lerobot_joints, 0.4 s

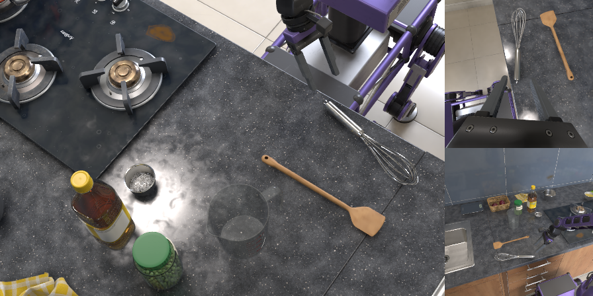R joints -115 -8 -102 131 33 38 96, 377 175 982, 13 49 -86, 95 -30 -3, 50. Torso joints 62. Camera 1082 600 2243, -31 -35 -88, -61 79 -10
{"j1.pos": -115.0, "j2.pos": -7.7, "j3.pos": -101.9, "j4.pos": 130.6, "j5.pos": 32.9, "j6.pos": 37.8, "j7.pos": 95.6, "grip.pos": 63, "t1.pos": 62.1}

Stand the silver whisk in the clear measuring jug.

{"j1.pos": -133.3, "j2.pos": -11.0, "j3.pos": -112.3, "j4.pos": 129.5, "j5.pos": 15.0, "j6.pos": 33.2, "j7.pos": 112.3, "grip.pos": 63, "t1.pos": 62.4}
